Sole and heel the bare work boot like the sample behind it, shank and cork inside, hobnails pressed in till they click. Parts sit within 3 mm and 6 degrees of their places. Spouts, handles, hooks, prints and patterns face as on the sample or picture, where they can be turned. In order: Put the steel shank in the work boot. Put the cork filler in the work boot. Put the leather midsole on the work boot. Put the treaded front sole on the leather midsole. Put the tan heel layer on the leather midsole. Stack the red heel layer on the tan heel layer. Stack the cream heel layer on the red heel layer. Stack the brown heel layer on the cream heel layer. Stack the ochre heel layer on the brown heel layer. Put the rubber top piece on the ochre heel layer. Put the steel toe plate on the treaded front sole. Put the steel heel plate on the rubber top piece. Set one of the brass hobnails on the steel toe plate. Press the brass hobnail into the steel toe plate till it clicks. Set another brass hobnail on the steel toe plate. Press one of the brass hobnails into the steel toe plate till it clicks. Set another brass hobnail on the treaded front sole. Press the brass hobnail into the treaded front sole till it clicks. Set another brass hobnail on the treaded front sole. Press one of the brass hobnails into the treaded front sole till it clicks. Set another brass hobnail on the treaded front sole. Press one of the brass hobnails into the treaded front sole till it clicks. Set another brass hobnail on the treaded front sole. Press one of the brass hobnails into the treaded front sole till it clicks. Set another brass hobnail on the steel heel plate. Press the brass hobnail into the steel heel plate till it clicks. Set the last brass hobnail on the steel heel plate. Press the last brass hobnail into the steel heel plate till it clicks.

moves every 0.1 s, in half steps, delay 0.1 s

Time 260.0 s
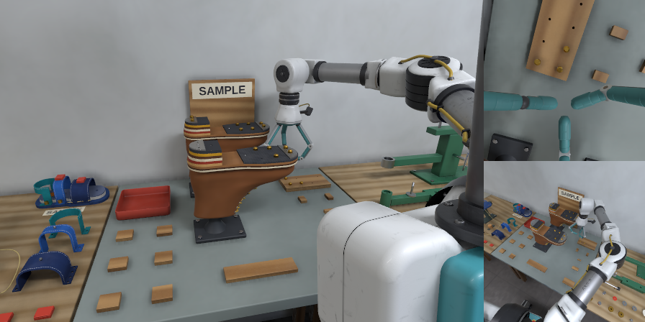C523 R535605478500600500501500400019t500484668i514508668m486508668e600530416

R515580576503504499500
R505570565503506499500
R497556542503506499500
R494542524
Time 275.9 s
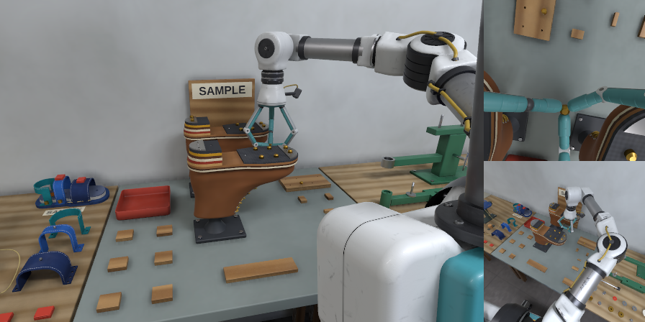C523 R517584457500600500489500401009t500490667i510506667m490505667e596518413

R397428425500494500500
R393434424500494500500e414464476
R392438421e411466473
R392444421500494500500
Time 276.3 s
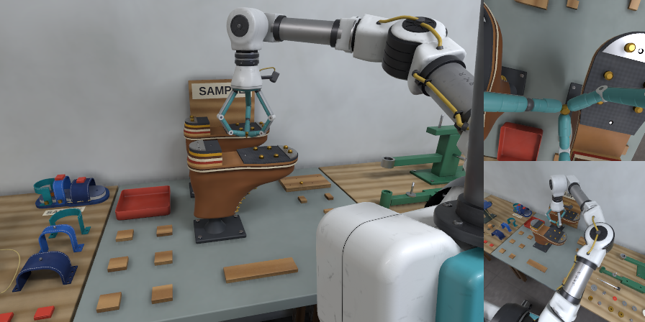C523 R500572445500600500492500400009t500490667i510505667m491505667e583512410

R390452420
R392464421499494502500
R404480429
R421494440500496500500
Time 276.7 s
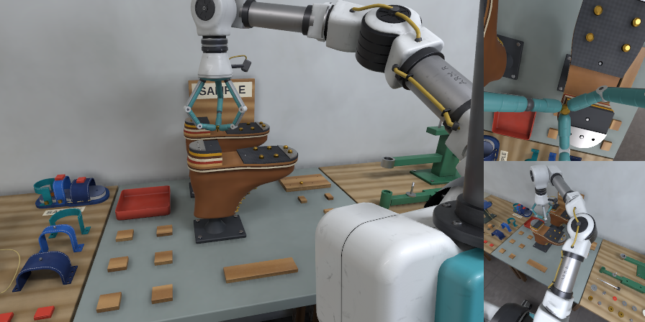C523 R482565432500600500495500400009t500490667i510505667m491506667e567507404

R446508459
R465516474500498500500
R484514487
hold
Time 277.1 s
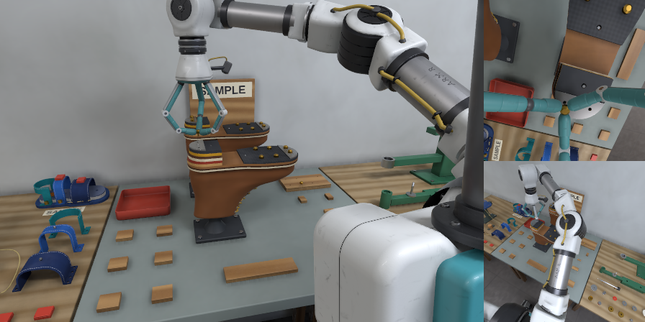C523 R472566426500600500497500400009t500490667i510505667m491506667e558508401

hold
Rt500502499i497500499
hold
hold
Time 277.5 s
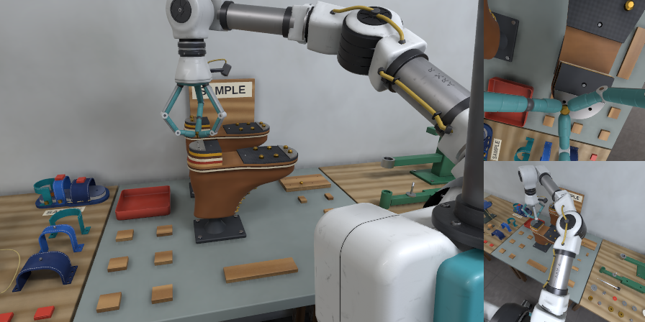C523 R472567426500600500497500400009t500490667i510506667m490506667e558508402

R499504497
R499510497
R499514497
R499512497
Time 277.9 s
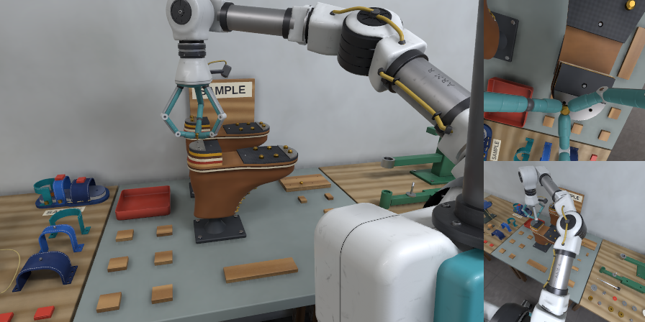C523 R472568426500600500497500400009t500490667i510506667m490506667e558508402

R499508497
R499506497
R499506497
R499506497
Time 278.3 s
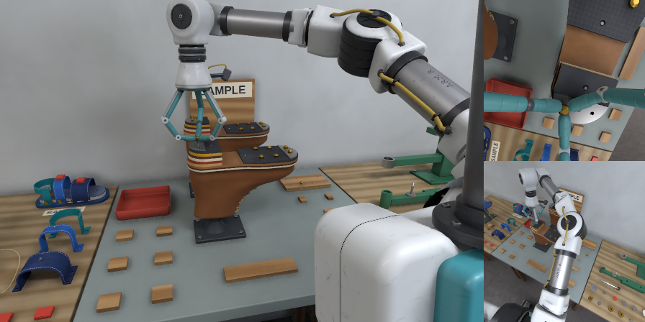C523 R472570426500600500497500400009t500490667i510506667m490506667e558509402

Ri498498499m502500500
hold
hold
Rt500501499i499499499
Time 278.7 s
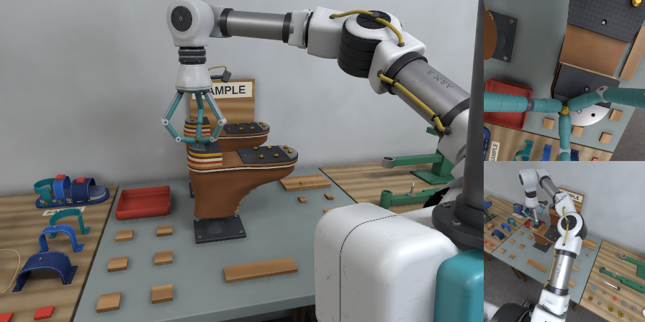C523 R472571426500600500497500400009t500490667i510506667m490506667e558509403

Rt500501500i499500500m501500500
Rt500499500i500501500m499500500
Rt500498500i501501500m499501500
Rt500498500i502501500m498501500
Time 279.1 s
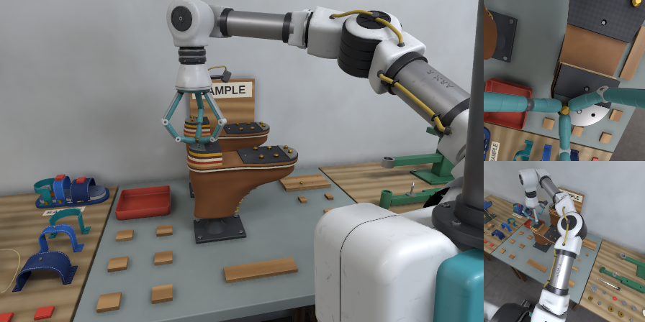C523 R472571426500600500497500400011t500489667i510507668m490506668e558510403

Rt500497500i503501500m498501500
Rt500497500i502501500
hold
R499496497t500499501m499500500
R499488497
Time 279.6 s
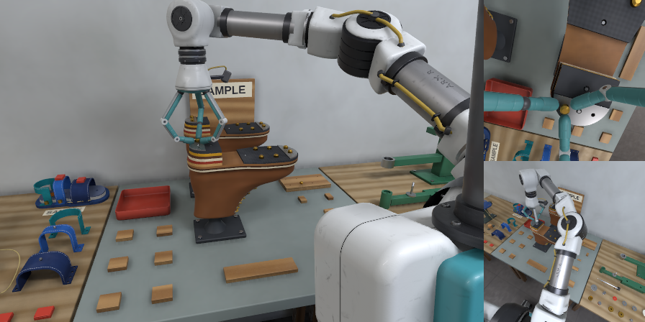C523 R472571426500600500497500400017t500485667i513508668m488508668e558509403

R499480497t500502501i498498500m503498500
R499480497t500505500i496497500m505497500
Rt500505500i496497500
Rt500505500i495498500m505497500
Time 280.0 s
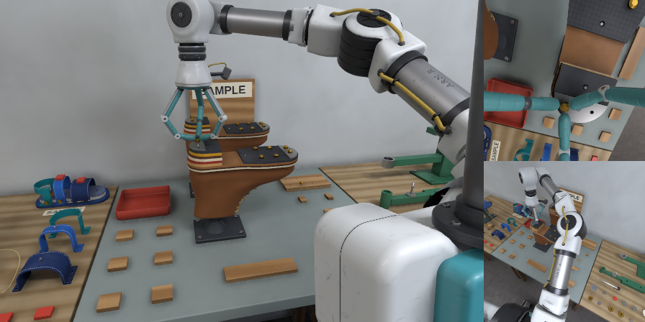C523 R472568426500600500497500400011t500488668i511506668m490506668e558509402

Rt500505500i495498500m505497500
Rt500505500i495498500m505497500
R500500496t500505500i496497500
R499510497t500503498i496498498m504498497
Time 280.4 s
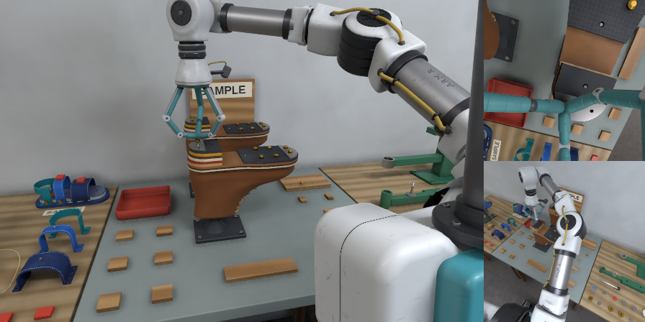C523 R472568426500600500497500400000t500494668i506504668m495503668e558509402

R499522497t500504497i496497497m505497497
R499532497
R499540497t500505497i494496497m507496497
R499540497
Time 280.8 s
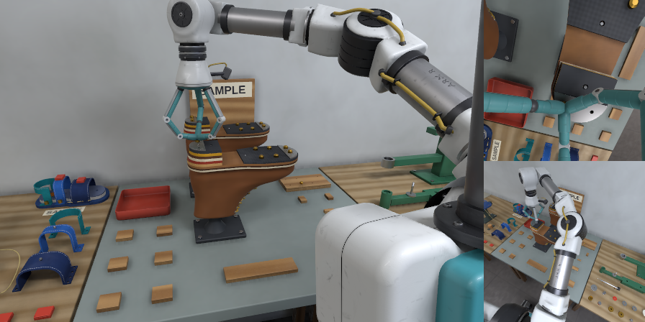C523 R472569426499600500497500400000t500495667i506503667m495503667e558509402

hold
hold
hold
R499518497
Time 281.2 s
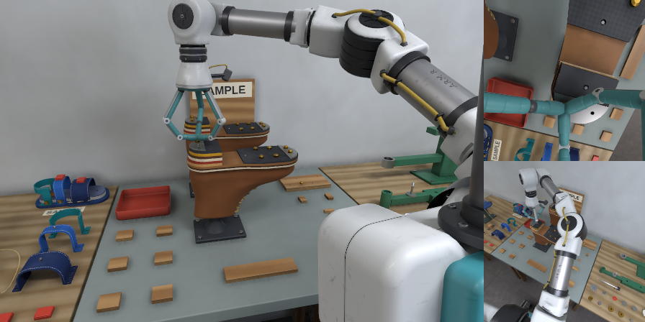C523 R472570426499600500497500400000t500494665i506503665m495503665e558510403

R500502500
R507488503
R518476510
R541474526t500501499i497498499m503498499
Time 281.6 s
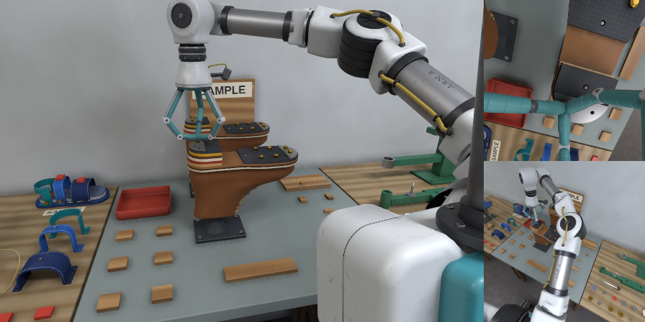C523 R472569426500600500497500400000t500495667i505503667m495503667e558510402

R563478540502502501500t500494500i504502499m496503499
R587496557t500490501i508505500m492505500
R600516567500504500500t500491501m492505501
R606532573
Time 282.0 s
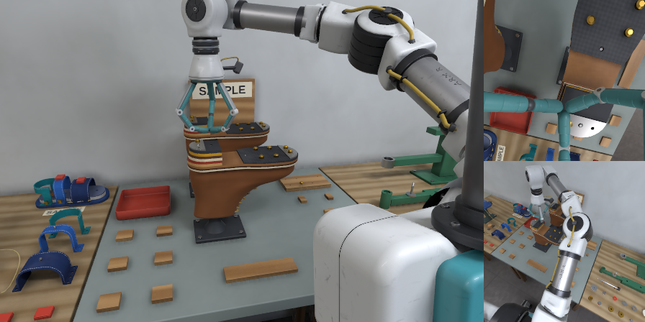C523 R481566432500600501496501400009t500489667i509505667m491505667e566508405

R607544574500504500500i502501500m498501500e583522529
R606552572501504498500
R605556569501504498500
R602562566501504498500
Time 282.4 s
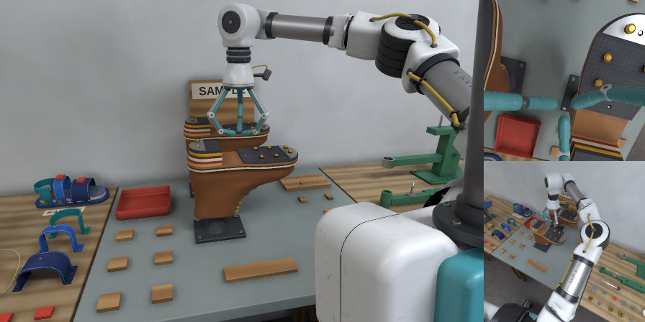C523 R499573445499600500494500400019t500484668i514508668m486508668e581511409

R601566565
R599570564500504500500
R597572563
R592580565500500500500
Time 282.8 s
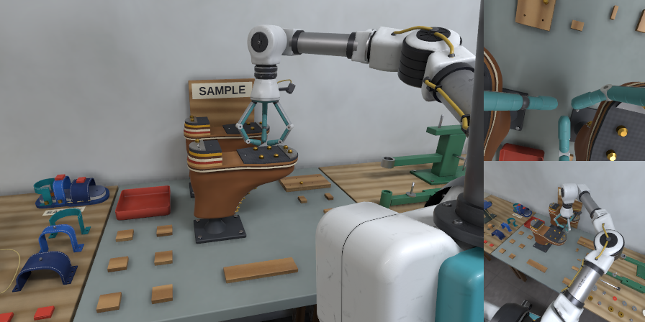C523 R516584457500600500492500400019t500484668i514508668m486508668e595517413

R586582567
R582586568501496498500
R579588569501496498500
R578592568501494498500e522552509
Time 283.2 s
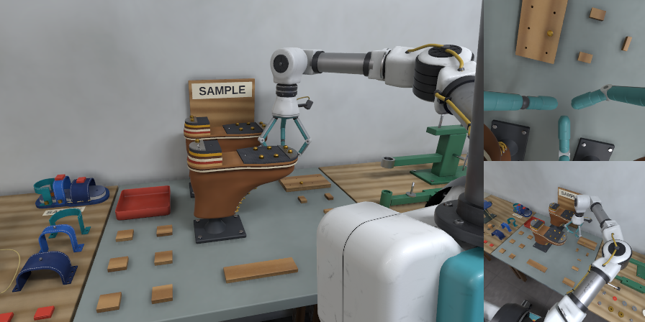C523 R532598469500600500493500400019t500484668i514508668m486508668e604525415

R574592566502494501500
R564588558502494501500
R552578546
R535566530
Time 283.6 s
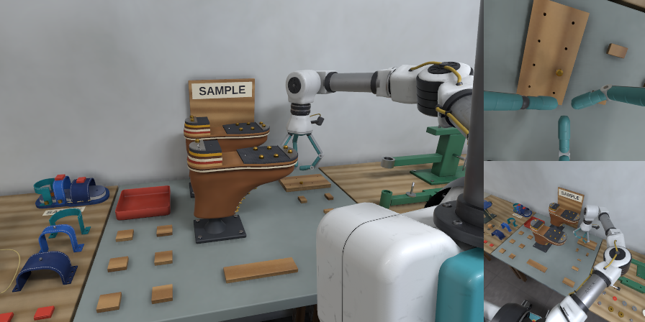C523 R544613480500600500496500400019t500484668i514508668m486508668e608534416

R517550516
R507528505
hold
hold
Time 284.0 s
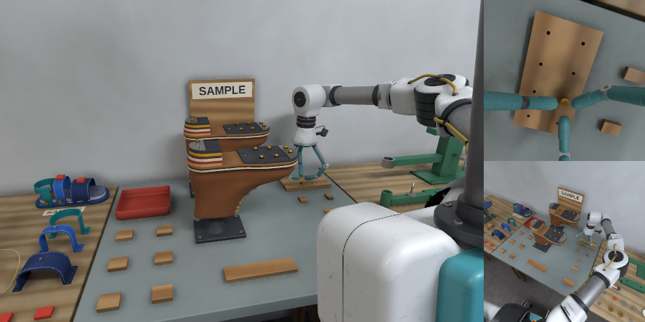C523 R549624485500600500497500400019t500484668i514508668m486508668e608539417

hold
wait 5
R500510496
R498520495500498500500
R500526496
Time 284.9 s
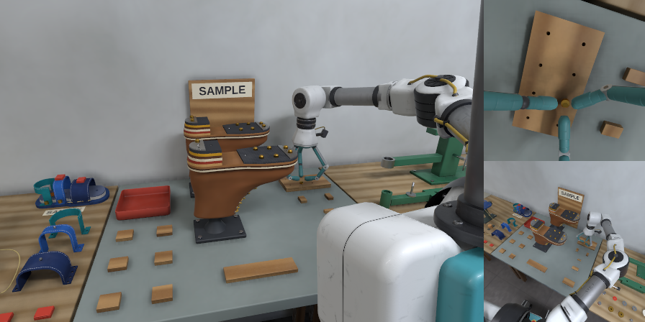C523 R549624485500600500497500400019t500484668i514508668m486508668e608539417

R499518497
R499510497
R499504497
hold
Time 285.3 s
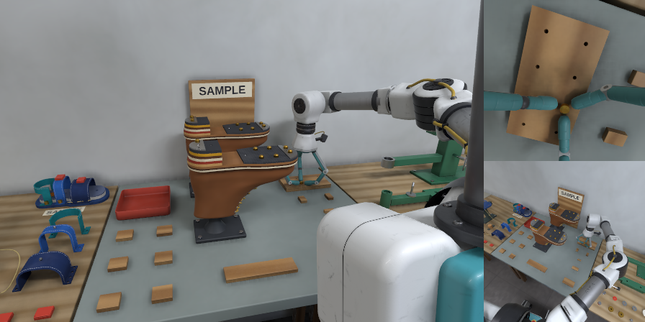C523 R549628485500600500498500400019t500484668i514508668m486508668e608541418

hold
Rt500503500i498499500m503499500
Rt500505500i496497500m505498500
Rt500505500i496497500m505498500
Rt500505500i496498500m504497500
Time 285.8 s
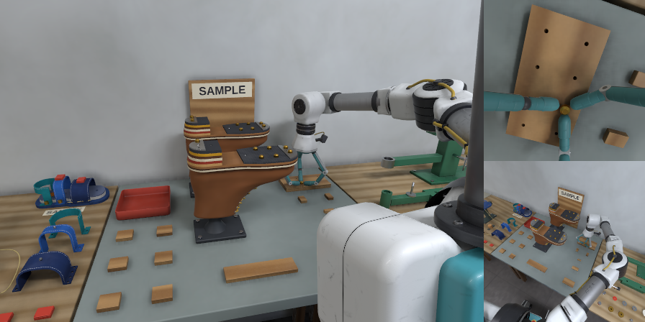C523 R549628485500600500498500400014t500487667i512507668m489507668e608541418

Rt500501500i499500500m500499500
Rt500501499i497499498m503498498
hold
Ri497498498
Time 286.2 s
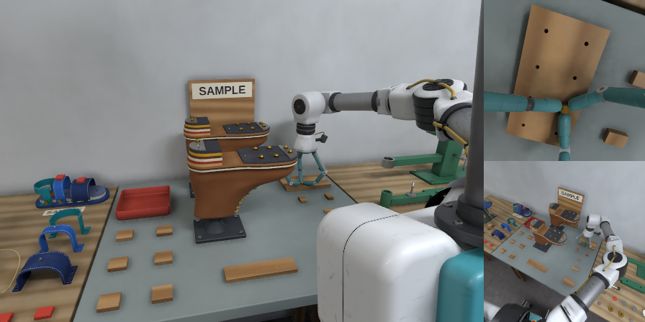C523 R549628485500600500498500400009t500490667i510506668m491506668e608541418

hold
hold
R499490497
R497482497
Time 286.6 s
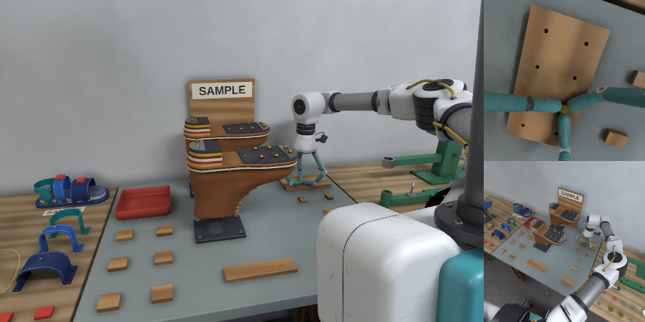C523 R549628485500600500498500400009t500490667i510506667m491505668e608541418

R496470494
R493462491
R484450482
R474438474500502500500
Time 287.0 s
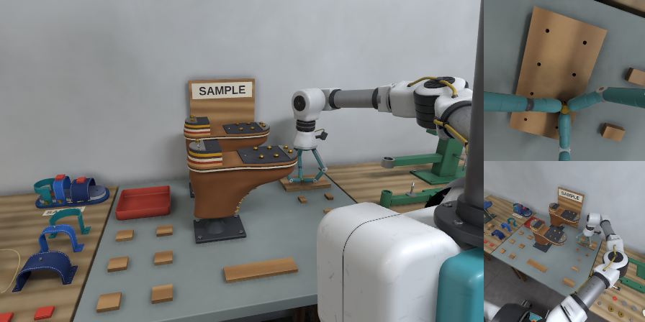C523 R549625484500600500498500400009t500490667i510505667m491505668e608540417

R459422459
R446410444
R434402435498502499500e475444492
R428400430499504497500e469446491
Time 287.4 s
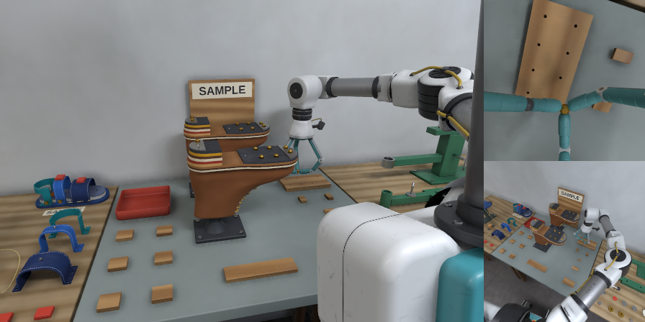C523 R543614479499600500497500400009t500490667i510505667m491505668e608534416

R426400429e465446490
R422402428
R421404429
R416406427
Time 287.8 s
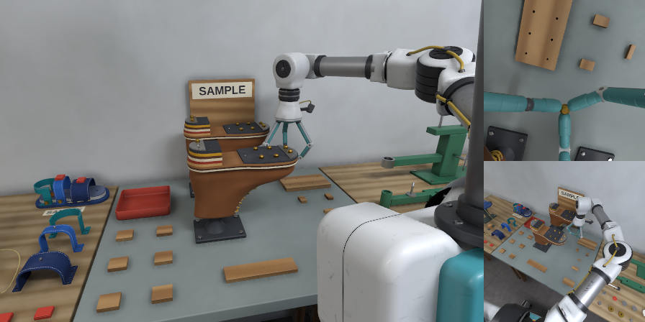C523 R531597467500600500495500400009t500490667i510505667m491505668e603524414

R411410427
R408418426499498502500
R406426420
R405432416500498500500
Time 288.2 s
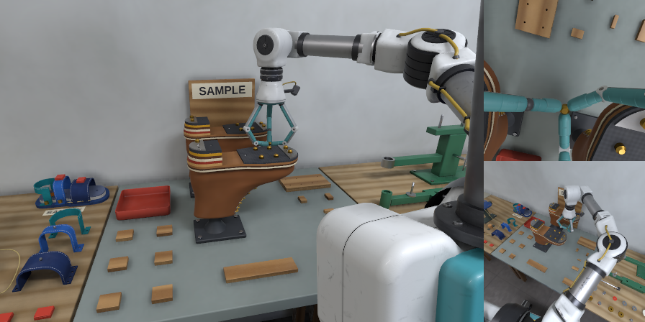C523 R517582455500600500495500400009t500490667i510505667m491505668e594516412

R403438411500498500500
R402442408e426468479
R403448406e428468476
R403452406
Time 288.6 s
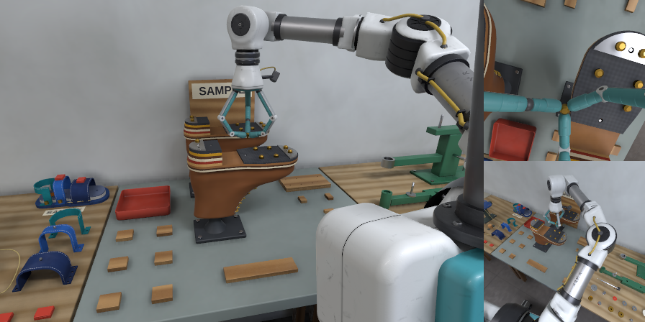C523 R500572441500600500496500400009t500490667i510505667m491505668e583510409

R404460404
R406470410500498500500
R415486418
R431498433t500502499i498498499m503499498
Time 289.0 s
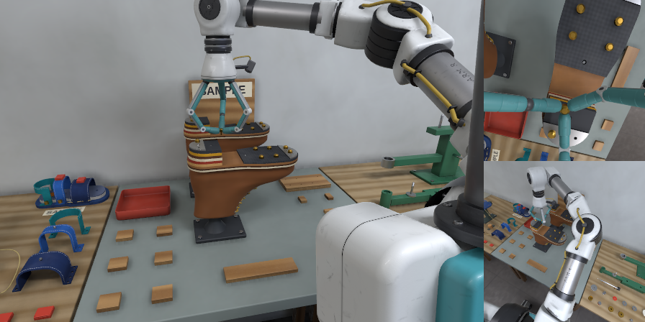C523 R484565426500600500497500400009t500490667i510505667m491505668e570505404

R453510452
R471516470499500502500
R486514483
hold
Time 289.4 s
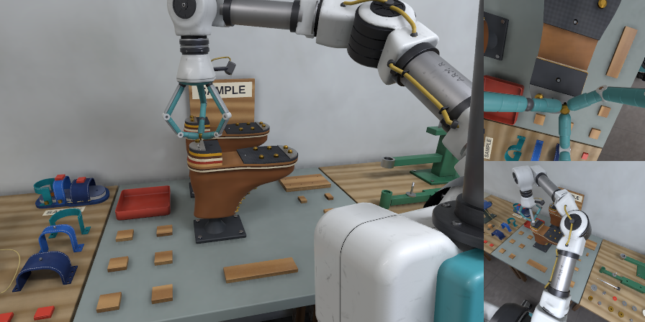C523 R475566417500600500497500400008t500490667i510505667m491506667e562505402

hold
hold
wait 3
R501500498
hold
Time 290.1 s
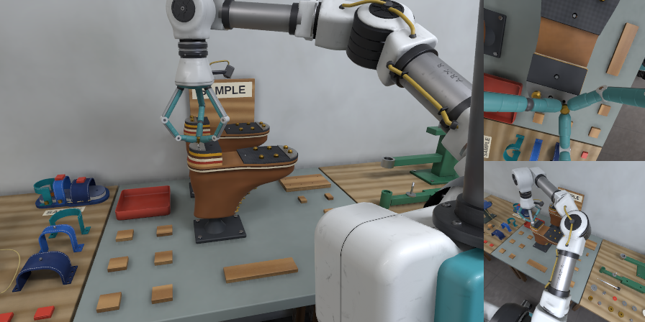C523 R474567416500600500497500400008t500490667i511505667m491506667e562505402

hold
R498498499
hold
hold
hold
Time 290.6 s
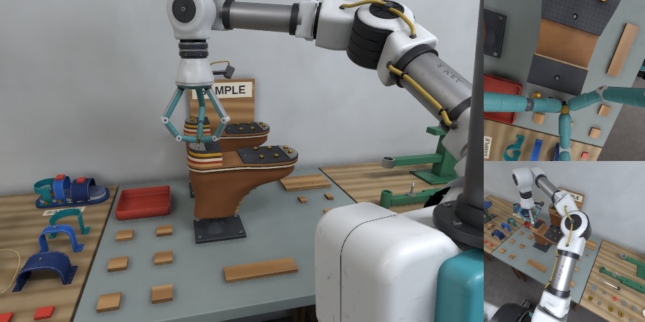C523 R474567416500600500497500400008t500490667i511505667m491506667e562506402

R500504496501500498500
R500508496
R500512496
R499510497
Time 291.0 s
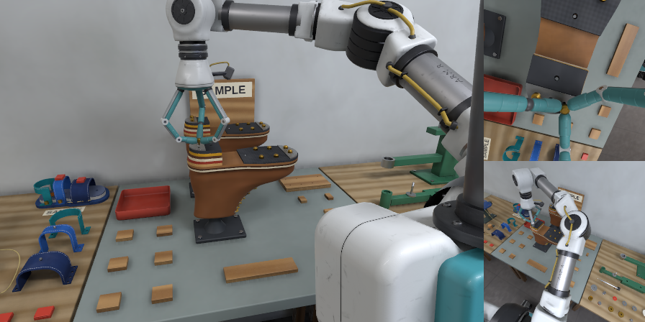C523 R474568416500600500497500400008t500490667i511505667m491506667e562506402

R499508497
R499508497
R499508497
R499506497
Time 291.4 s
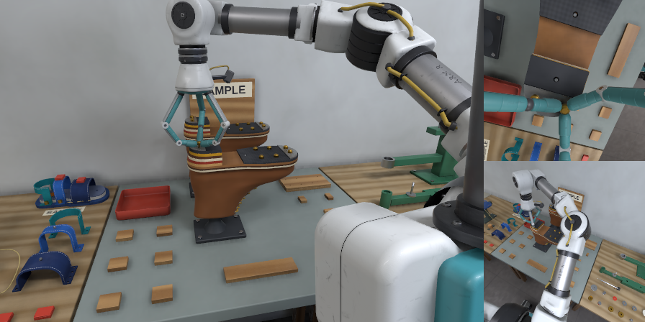C523 R474570416500600500497500400008t500490667i511505667m491506667e562506402

hold
hold
Ri497500499m502498499
hold
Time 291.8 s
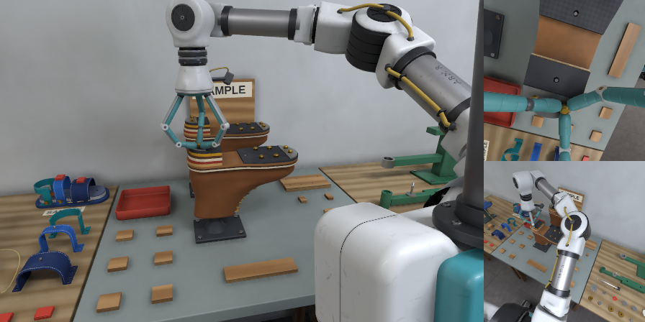C523 R474571416500600500497500400009t500490667i510505667m491506667e562507403

hold
Rt500501499i499499499m502500499
Rt500499500i500499500m501500500
Ri501500500m500501500
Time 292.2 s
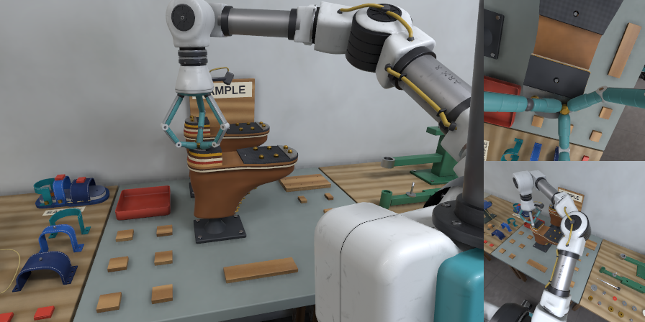C523 R474571416501600500497500400009t500489667i510505667m490506668e562507403

Rt500498500i502501500m499501500
Rt500498500i502501500m498501500
Rt500497500i503502500m497501499
Ri502501500
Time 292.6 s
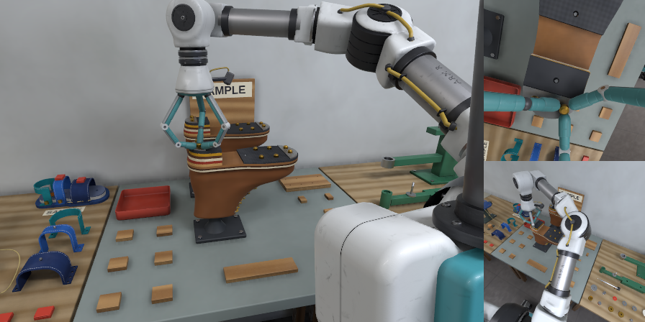C523 R474571416500600500497500400014t500487667i512506667m489507668e562507403

Ri501501500m499501500
R499494497
R499484497
R499478497t500504500i495498500m504497500
hold
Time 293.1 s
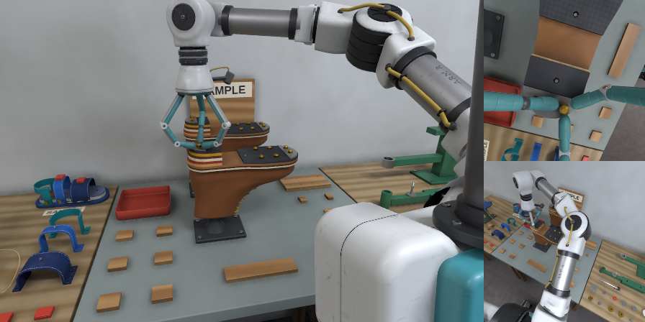C523 R474570416500600500497500400017t500485667i514507668m487508667e562507403

Rt500504500i496498500m504497500
Rt500504500i496497500m504498500
Rt500504500i496497500m504498500
Rt500504500i496497500m504498500
